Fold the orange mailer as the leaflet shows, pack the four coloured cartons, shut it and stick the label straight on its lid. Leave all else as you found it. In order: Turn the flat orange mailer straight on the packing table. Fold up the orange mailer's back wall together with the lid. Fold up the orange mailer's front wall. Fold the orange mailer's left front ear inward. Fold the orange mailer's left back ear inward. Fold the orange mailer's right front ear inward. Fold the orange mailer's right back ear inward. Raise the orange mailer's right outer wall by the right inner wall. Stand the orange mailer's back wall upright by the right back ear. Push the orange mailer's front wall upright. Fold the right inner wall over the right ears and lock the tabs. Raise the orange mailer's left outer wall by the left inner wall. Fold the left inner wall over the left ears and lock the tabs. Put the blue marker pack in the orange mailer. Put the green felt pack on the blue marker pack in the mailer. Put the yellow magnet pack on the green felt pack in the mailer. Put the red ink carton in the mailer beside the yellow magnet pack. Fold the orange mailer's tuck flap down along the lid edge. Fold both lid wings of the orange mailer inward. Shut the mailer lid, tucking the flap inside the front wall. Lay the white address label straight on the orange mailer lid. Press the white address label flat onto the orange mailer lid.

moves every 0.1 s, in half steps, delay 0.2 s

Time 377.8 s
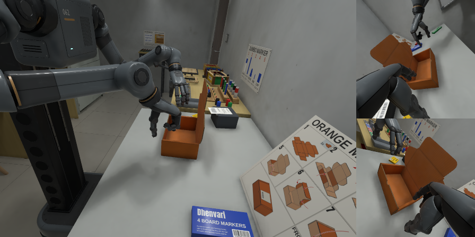C527 R495573374499600500588501547058t517501625i528594626m506557610r487544599e400522312 L504572450501600494460506591096t517513622i529394624m506393625r482393621e420556512

Ri500504499m500516500
Rm500509499r499511498
B501500500
B508500500
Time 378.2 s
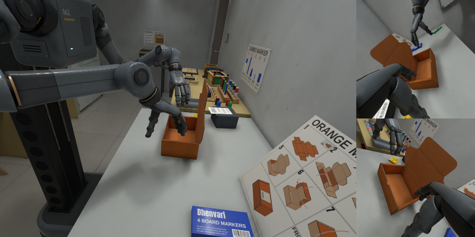C527 R495573374499600500588501547096t517488622i529604624m506601625r483600623e400522312 L504572450501600494460506591096t517513622i529394624m506393625r482393621e420556512

B519500500
B525500500
B519500500
hold
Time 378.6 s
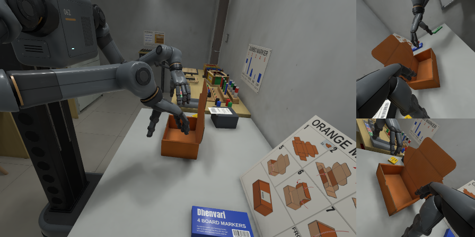C527 R499572374500600500588500547096t517487622i529606624m506607625r482607621e406522312 L508571450502600494460507591096t517513622i529394624m506393625r482393621e427556512

hold
hold
hold
hold
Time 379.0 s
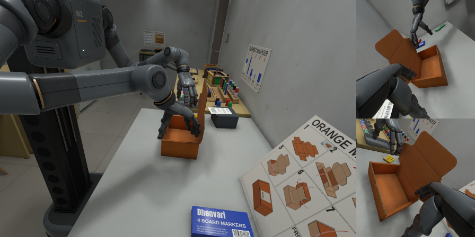C527 R504573374499600500588501547096t517487622i529606624m506607625r482607621e408522312 L512572450501600494460506591096t517513622i529394624m506393625r482393621e429556512

hold
hold
hold
hold
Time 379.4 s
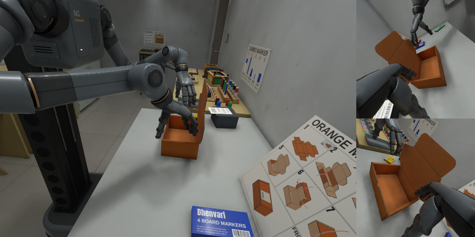C527 R504573374499600500588501547096t517487622i529606624m506607625r482607621e408522312 L512572450501600494460506591096t517513622i529394624m506393625r482393621e429556512

hold
hold
hold
R495502475501516498500t500502501i500498501m500498500r500498500 L497510544500496500500t500497501i500503501m500503500r500503500
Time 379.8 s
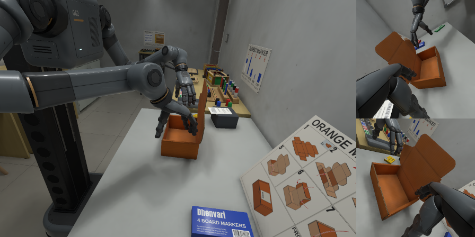C527 R503573374500600500588501547096t517487622i529606624m506607625r482607621e408522312 L512572450502600494460506591096t517513622i529394624m506393625r482393621e429556512

R489504452501530498500 L500518587502492501500t500492502i499508501m500509500r501509500
R487506443503536499500 L524518590502492501500t500497501i500505501m500501500r501506500
R490506443504536498500 L557512569502492501500t500493502i500504501m500503500r501506499
R494508441502536497500 L587506543504490501500t499495500i500503500m500503500r500501500
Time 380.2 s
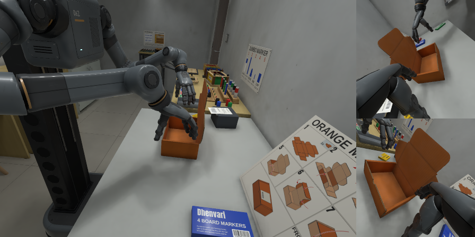C527 R503574368500600500593500537096t517488622i529604624m506605624r482605621e404522311 L512574459501600494457506590096t517510623i529398625m506397625r482397622e425556516

R493510438501538498500 L606502525504490501500i500504500r500504500
R497508443501538498500 L611500506503490499500m500505500
R504504450501536498500 L610498496503492499500i500499500m500501500
R516502458501536498500 L609498491503492499500t500495501i500502500m500502500
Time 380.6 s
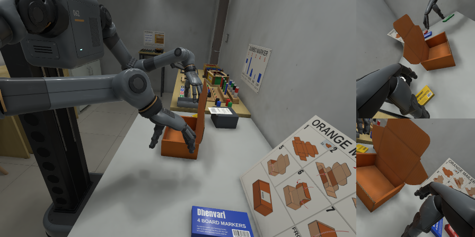C527 R501575356502600502599498510096t517489623i529603625m506605625r482605621e394523312 L529576470501600496451504587083t517502624i528404625m506401625r483402621e436551516

R528502461504536498500 L595500486503490499500t500499500i500499500m500500499
R540502464504538498500 L548506479504490498500t500496501i500502500m500501500
R549500470501538498500 L493510471504490498500t500493500i500504500m500502500
R550498478501536498500 L438514466503490499500t500501500i500499500m500501501e446548498
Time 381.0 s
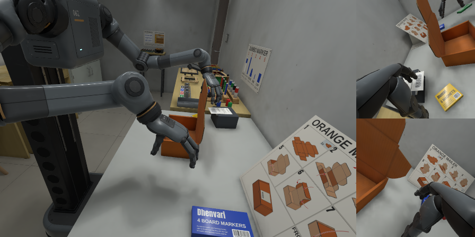C527 R504576346504600504598497483096t517489623i529603625m506605625r482605621e393529315 L551575468500600497446502584079t517500624i528405625m506403625r483404621e454541509

R551498481502536497500 L408516465501492498500t500498500i500501500m500502500
R553498485502536497500 L408532468500494500500t500506499i500498500m500501500
R558498488502536497500 L427542473502494501500
R560500492501536498500 L461532483
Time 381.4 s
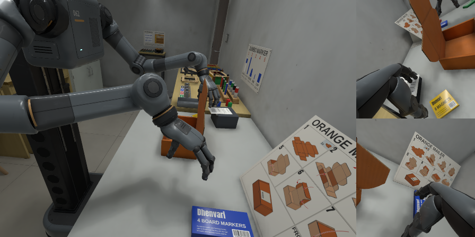C527 R515576341506600505590497456096t517489623i529603625m506605625r482605621e404536320 L542578462501600499440501580076t516498624i528405625m506405625r483404621e446549508

R559502494501536498500
R558500495502538497500
R558500495502538497500
R558500493502536497500e569498536
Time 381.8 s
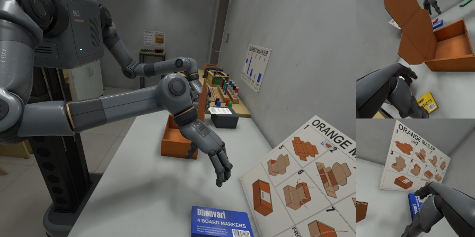C527 R528576339508600504575497434096t517489623i529603625m506605625r482605621e418542327 L532584458500600500438500578080t516501623i528405625m506405625r483404621e436554508

R553500489502536497500
R541500482501536498500
R528502476501536498500
R512504464502536497500
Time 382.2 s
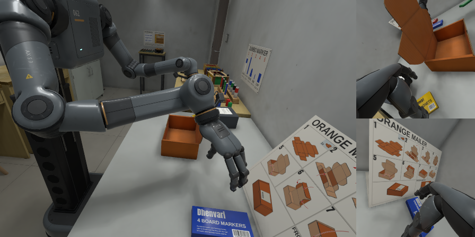C527 R540576337511599504554497416096t517489623i529603625m506605625r482605621e433542335 L532584458500600500438500578080t516502623i528405625m506405625r483404621e437554508

R497506455502538497500
R488508446502538497500
R484506444502536497500
R483506443501536498500
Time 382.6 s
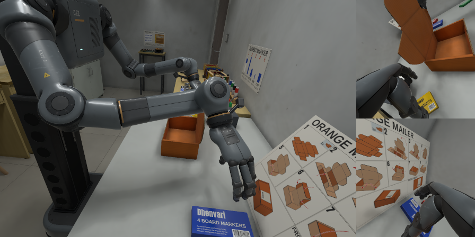C527 R543577330513599502529498404096t517489623i529603625m506605625r482605621e439541340 L532584458500600500438500578080t516502623i528405625m506405625r483404621e437554508

R483510446501536498500
R487524455501530498500
R488536463503524499500e506496502
R493526478501514498500
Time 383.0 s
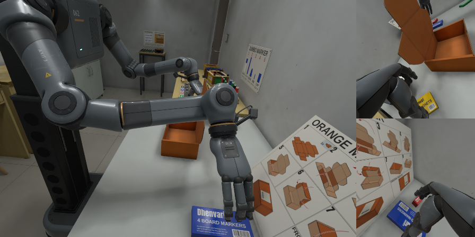C527 R540579318515599499502499400096t517489623i529603625m506605625r482605621e441541341 L532584458500600500438500578080t516502623i528405625m506405625r483404621e437554508

hold
hold
hold
hold
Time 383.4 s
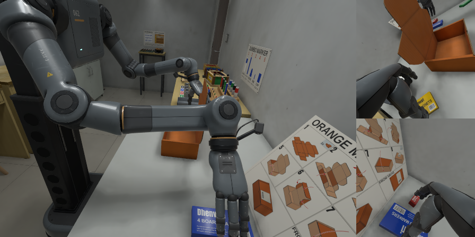C527 R538584313516599499490500400096t517489623i529603625m506605625r482605621e442540342 L532584458500600500438500578080t516502623i528405625m506405625r483404621e437554508

R496528509t500504501i500498500m500497500r500498500 L497528505t500497500i500501500m500503500r500502500
R493554517500498500500t500506501i500496500m500495500r500496500 L495554511t500494500i500503500m500505500r500504500
R493562514i500496500m500495500r500496500 L495562511m500505500r500504500
R497552508500498500500i500500499m500495500r500496500 L498552506t500495500i500503500m500505500r500504500
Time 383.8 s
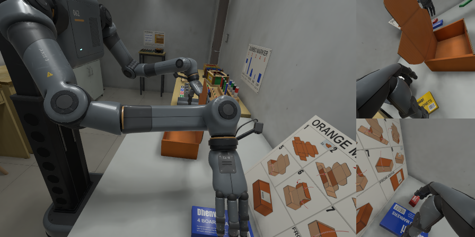C527 R538588314516599499491500400094t517491623i528600625m506603624r482603621e441542343 L531588459500600500438500578077t517500623i528406625m506407625r483405621e435554508

R498544503i500502498m500495500r500496500 L499544502t500495500i500503500m500505500r500504500
R500536500m500495500r500496500 L500536500t500495500i500503500m500505500r500504500
R500526500t500496499m500495500r500496500 L500526500t500495500i500503500m500505500r500504500
R500514500t500495499i500499499m500495500r500496500 L498514499t500495500i500503500m500505500r500504500
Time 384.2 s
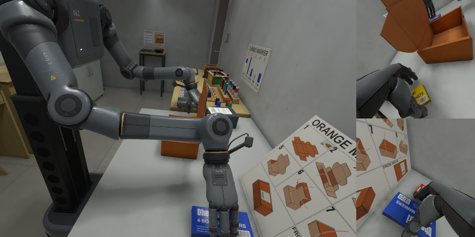C527 R537597316516599499492500400085t517495624i528596627m506598624r483599621e441544345 L531598460500600500438500578067t517494623i528409625m506412625r484410621e434555508

R500508500i500496500m500495500r500496500 L498506499t500495500i500503500m500505500r500505500
Ri500495500m500500501r500495500 Lt500496500i500503500m500505500r500505500
Ri500495500m500501500r500495500 Lt500496500i500503500m500505500r500505500
Ri500495500m500502500r500495500 Lt500496500i500504500m500505500r500505500
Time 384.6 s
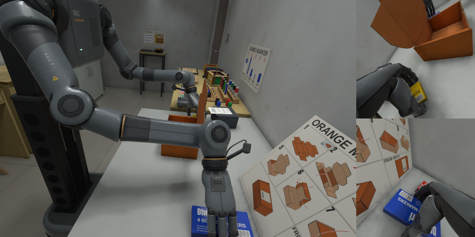C527 R537601316516599499492500400086t517491623i528595625m506592624r483594621e441544346 L531602460500600500438500578057t517489623i527412625m506418625r484415621e433556507

Ri500495500r500495500 Lm500505500r500505500
Ri500495500r500495500 Lt500501500i500504500m500500499r500505500
Ri500495500r500495500 Li500504500r500505500
Ri500495500r500495500 Li500504500m500499500r500505500
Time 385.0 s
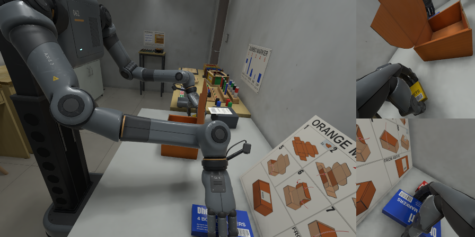C527 R537601316516599499492500400084t517491623i527589625m506593625r484588621e441544346 L531602460500600500438500578050t517486624i527416625m506422625r485421621e433556507

Ri500495500r500495500 Lr500500499
Ri500495500r500495500 Li500504500r500499500
Ri500495500r500495500 Li500505500
Ri500495500r500495500
